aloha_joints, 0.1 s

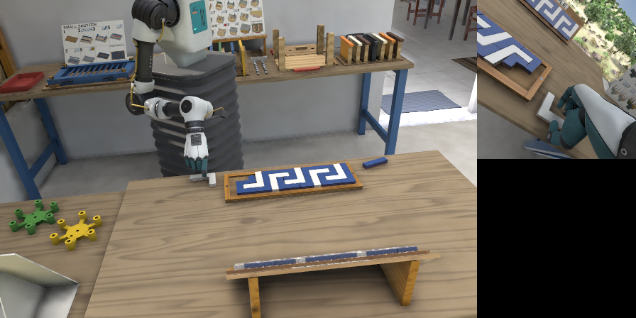R joints -18 11 117 -20 -77 57, 318 -347 848, 0 0 -100, 64 -77 0, 16, tips 17 25 106, 17 68 107, 7 44 74, -10 40 66, -21 39 60. Torso joints 423. Base. Camera 1066 -1110 1536, -53 67 -52, 81 58 -8
[-0.319, 0.187, 2.042, -0.351, -1.336, 0.989, 0.17, 0.017, 0.025, 0.106, 0.017, 0.068, 0.107, 0.007, 0.044, 0.074, -0.010, 0.040, 0.066, -0.021, 0.039, 0.060, 0.423, 0.000, 0.000, 0.000]

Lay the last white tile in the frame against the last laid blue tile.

[-0.322, 0.177, 2.002, -0.364, -1.295, 1.002, 0.17, 0.017, 0.025, 0.107, 0.017, 0.068, 0.107, 0.007, 0.044, 0.073, -0.010, 0.040, 0.066, -0.021, 0.039, 0.060, 0.423, 0.000, 0.000, 0.000]
